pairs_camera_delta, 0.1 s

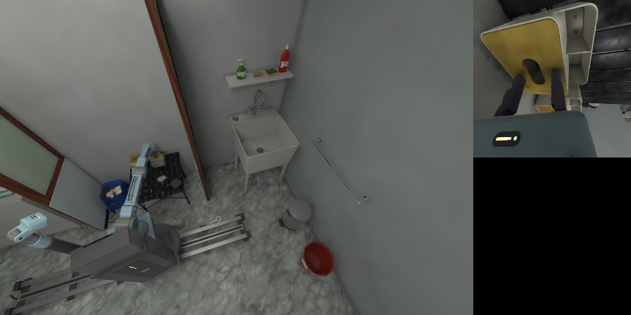R -844 -7 1867, -5 46 88, 26 86 -44, 45. Base. Camera 2057, 0 -60 -80

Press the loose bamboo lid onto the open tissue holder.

position x=+1 y=+13 z=+14 rotation rx=-0.8 ry=+0.1 rz=-0.1 | base forward=+0 left=+0 turn_left=+0.0
